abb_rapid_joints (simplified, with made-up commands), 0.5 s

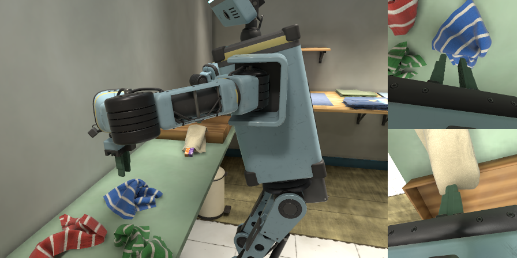R joints 114 76 -116 128 81 -75 -38, 343 -354 119, 1 0 -100, 100 0 1, 0. L joints 104 59 -99 115 85 -81 56, 418 283 139, -1 0 -100, -1 -100 0, 24. Torso joints 485. Base. Camera -40 988 548, 28 -90 -32, -96 -28 -3
T_ROB_R: MoveAbsJ [113.9,76.2,-115.6,127.7,80.6,-75.2,-37.9], v10, fine, tool0;
T_ROB_R: g_MoveTo 0.0;
T_ROB_L: MoveAbsJ [104.0,58.6,-99.1,115.0,85.4,-81.4,56.2], v10, fine, tool0;
T_ROB_L: g_MoveTo 24.2;
Set_torso [485.0];
Set_base [0.0,0.0,0.0];

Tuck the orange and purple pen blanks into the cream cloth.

T_ROB_R: MoveAbsJ [113.9,76.2,-115.5,127.7,80.5,-75.2,-37.8], v10, fine, tool0;
T_ROB_L: MoveAbsJ [102.4,55.4,-98.4,119.4,81.2,-78.4,53.0], v100, fine, tool0;
T_ROB_L: g_MoveTo 86.6;
Set_base [-0.1,0.0,0.0];
